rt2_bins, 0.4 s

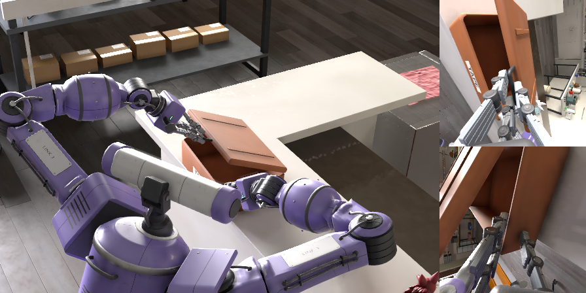R 515 157 1138, 29 76 -58, -20 -54 -81, 29. L 523 330 1264, 68 -26 -69, 65 -24 73, 7. Camera -681 -910 2378, 60 57 -56, 70 -72 2

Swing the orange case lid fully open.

0 128 128 128 128 128 128 219 154 118 166 136 147 128 255
